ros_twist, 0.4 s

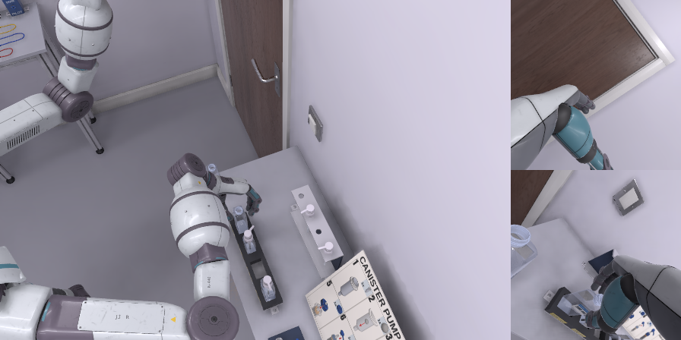R 651 -253 133, -14 -36 -92, 93 -38 0, 45, tips 21 25 153, 33 90 155, 9 90 155. L 822 49 769, 30 -96 0, -96 -30 -2, 119, tips 21 14 152, 30 -130 154, 6 -130 154. Camera 312 -803 1458, 31 41 -86, 75 -66 -5

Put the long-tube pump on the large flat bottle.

right_twist: {linear: {x: -0.012, y: -0.168, z: 0.146}, angular: {x: 0.19, y: -0.04, z: 0.67}}
right_gripper: {position: 0.047}
right_thumb: {thumb_x: 0.000, thumb_y: 0.003, thumb_z: 0.000}
right_index: {index_x: 0.000, index_y: 0.000, index_z: 0.000}
right_middle: {middle_x: 0.000, middle_y: 0.000, middle_z: 0.000}
left_twist: {linear: {x: 0.000, y: 0.000, z: 0.000}, angular: {x: 0.00, y: 0.00, z: 0.00}}
left_gripper: {position: 0.119}
left_thumb: {thumb_x: 0.000, thumb_y: 0.000, thumb_z: 0.000}
left_index: {index_x: 0.000, index_y: 0.000, index_z: 0.000}
left_middle: {middle_x: 0.000, middle_y: 0.000, middle_z: 0.000}
